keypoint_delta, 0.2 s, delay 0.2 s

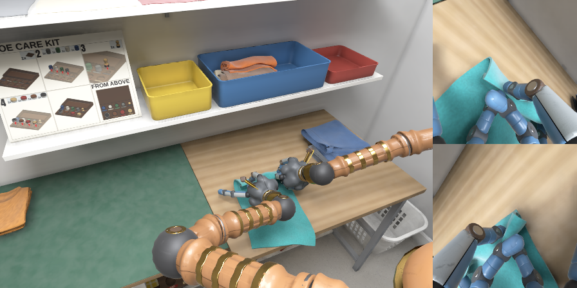R 287 880 863, -28 69 67, 22 72 -65, 3, tips 0 -9 178, 139 0 161, 0 13 177, 22 0 138. L 154 872 800, -23 50 84, -16 -87 47, 2, tips 0 9 178, 140 0 161, 0 -12 176, 23 0 138. Base. Camera 920, 0 64 77, 100 -1 0

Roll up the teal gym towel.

R502501492501504498499497504t500514492i501500499m500486492r500500500 L505501485500503498498496502t500486491i500500500m500513493r500500500 B500500500
